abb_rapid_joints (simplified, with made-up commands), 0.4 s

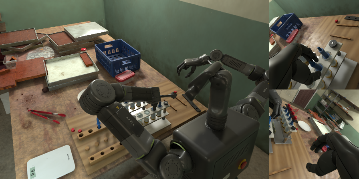R joints 137 81 -109 109 122 -50 -26, 501 -294 271, 23 25 -94, 63 70 34, 35, tips 15 21 125, 23 72 125, 6 72 125, -10 40 66, -21 39 60. L joints 141 24 -119 126 68 -43 86, 433 -18 182, 2 -10 -99, -85 53 -7, 23, tips 15 -28 124, 24 -67 125, 6 -66 125, -10 -39 62, -22 -39 57. Torso joints 151. Base. Camera -122 467 886, 66 -42 -62, -53 -85 1
T_ROB_R: MoveAbsJ [137.1,81.2,-109.3,108.8,122.0,-49.6,-26.3], v10, fine, tool0;
T_ROB_R: g_MoveTo 35.3;
T_ROB_R: Set_thumb [14.6,21.4,124.7];
T_ROB_R: Set_index [23.5,71.5,125.0];
T_ROB_R: Set_middle [6.2,72.0,125.1];
T_ROB_R: Set_ring [-9.8,39.8,66.4];
T_ROB_R: Set_little [-21.4,39.3,59.6];
T_ROB_L: MoveAbsJ [141.5,24.1,-119.4,126.4,67.7,-43.0,86.1], v10, fine, tool0;
T_ROB_L: g_MoveTo 22.9;
T_ROB_L: Set_thumb [15.2,-28.3,124.1];
T_ROB_L: Set_index [23.6,-66.6,125.4];
T_ROB_L: Set_middle [6.0,-65.8,124.8];
T_ROB_L: Set_ring [-9.9,-39.2,62.2];
T_ROB_L: Set_little [-21.9,-39.1,56.8];
Set_torso [150.9];
Set_base [0.0,0.0,0.0];

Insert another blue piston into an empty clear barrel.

T_ROB_R: MoveAbsJ [137.1,81.1,-109.3,108.8,122.0,-49.6,-26.1], v10, fine, tool0;
T_ROB_R: g_MoveTo 35.5;
T_ROB_R: Set_thumb [14.5,21.5,124.8];
T_ROB_R: Set_index [23.5,71.7,125.1];
T_ROB_R: Set_middle [6.7,72.5,125.2];
T_ROB_R: Set_ring [-9.9,39.9,66.6];
T_ROB_R: Set_little [-21.1,39.4,59.3];
T_ROB_L: MoveAbsJ [148.4,31.7,-120.3,123.9,83.3,-41.2,68.1], v200, fine, tool0;
T_ROB_L: g_MoveTo 25.2;
T_ROB_L: Set_thumb [15.2,-26.9,124.2];
T_ROB_L: Set_index [23.6,-67.4,125.1];
T_ROB_L: Set_middle [6.0,-66.8,124.8];
T_ROB_L: Set_ring [-9.9,-39.1,65.2];
T_ROB_L: Set_little [-20.9,-39.1,58.8];
Set_base [0.0,-0.1,0.0];
